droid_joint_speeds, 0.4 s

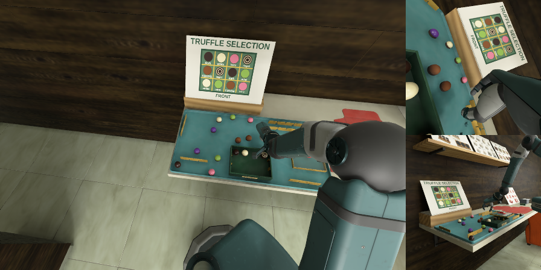R joints -46 40 117 -29 -28, 466 420 97, 42 3 -91, 35 91 19, 21, tips 15 22 124, 15 72 126, 6 43 74. Torso joints 710. Base. Head 55 58. Camera -21 230 797, 30 43 -85, 82 -57 0

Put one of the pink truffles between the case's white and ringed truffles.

[-0.08, 0.19, -0.33, 0.09, -0.64, 0.78, 0.000, 0.000, 0.000, 0.000, 0.000, 0.000, 0.000, 0.000, 0.000, 0.000, 0.000, 0.000, 0.000, 0.00, 0.00]
